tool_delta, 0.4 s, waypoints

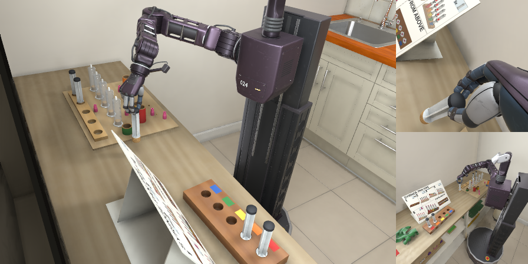R -177 567 951, 0 100 0, -45 0 -89, 20, tips 13 22 104, 20 55 105, 5 56 105, -9 35 47, -18 35 43. Base. Camera 765, 3 56 83, 100 -6 0

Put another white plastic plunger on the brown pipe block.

R643548504499501499485t501516495i499492498m500491497r500500500l501499501 B500500500
